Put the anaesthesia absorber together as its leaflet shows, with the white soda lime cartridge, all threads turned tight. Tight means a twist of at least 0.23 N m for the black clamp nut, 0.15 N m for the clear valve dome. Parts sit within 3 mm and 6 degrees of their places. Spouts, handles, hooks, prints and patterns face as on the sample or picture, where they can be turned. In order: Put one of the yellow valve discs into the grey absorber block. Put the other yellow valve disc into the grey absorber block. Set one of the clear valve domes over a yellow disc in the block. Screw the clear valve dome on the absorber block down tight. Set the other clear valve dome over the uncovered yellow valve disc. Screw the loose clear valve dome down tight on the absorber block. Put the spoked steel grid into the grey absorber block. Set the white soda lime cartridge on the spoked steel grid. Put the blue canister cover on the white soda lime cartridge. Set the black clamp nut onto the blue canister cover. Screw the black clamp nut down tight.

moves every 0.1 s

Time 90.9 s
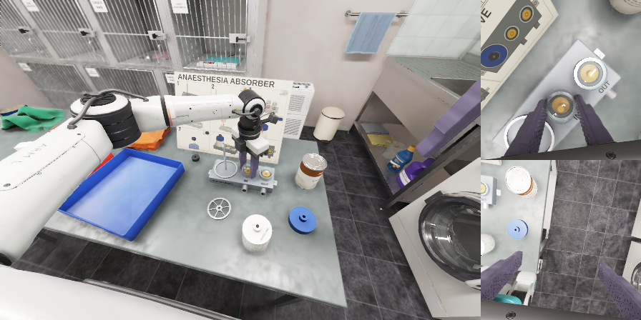C546 R591544297500600500598500479128e611481225 L506615350501600501559500419047e438539317

hold
L499499500500500501500
hold
L499499500500500501510
hold
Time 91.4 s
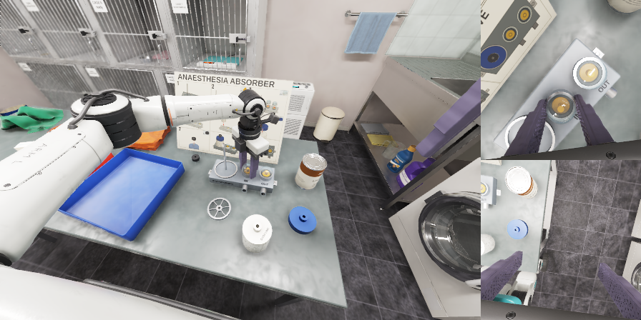C546 R591544297500600500598500479128e611481225 L506615350500600500558500419047e439539317

hold
hold
hold
hold
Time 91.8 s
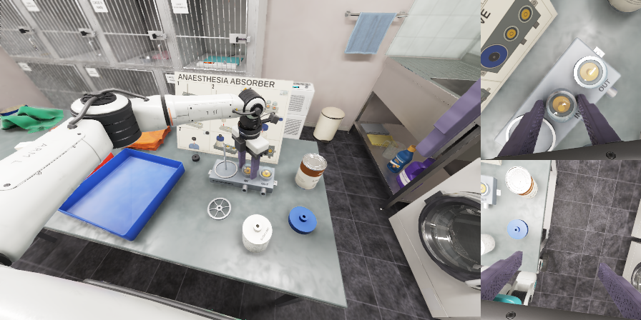C546 R591544297500600500598500479128e611481225 L506614351500600500558500419057e439539317

L501500500500496500500
L501500500500477500500
L500500500500456500500
L500500500500447499500
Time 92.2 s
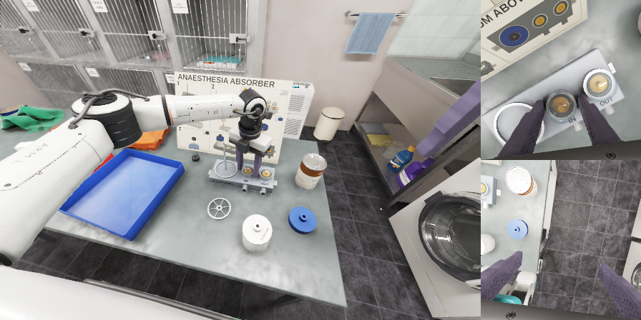C546 R591544297500600500598500479128e611481225 L506614351500600500588500453057e439539317

L500500500500446499500
L500500500500446500500
L500500500500446500500
L500500500500446500500
